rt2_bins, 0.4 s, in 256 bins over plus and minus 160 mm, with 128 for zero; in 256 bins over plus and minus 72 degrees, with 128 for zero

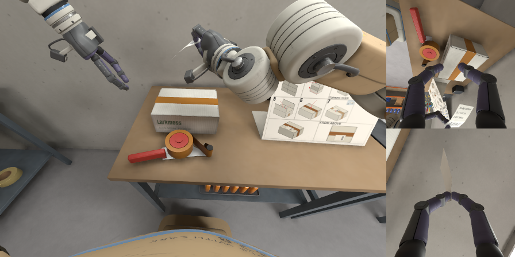R 523 24 347, 92 40 -3, -15 40 90, 0, tips 0 -7 145, 0 6 146. L 458 244 254, 14 -35 -92, 92 39 -1, 29, tips 0 23 146, 0 -22 147. Base. Head 4 48. Camera 105 8 454, 66 5 -75, 7 -100 0

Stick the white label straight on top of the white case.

0 113 141 83 125 130 143 255 128 129 129 128 127 128 156 96 139 128 128 128 196 128 128 128 128 128 128 128 128 128 128 128
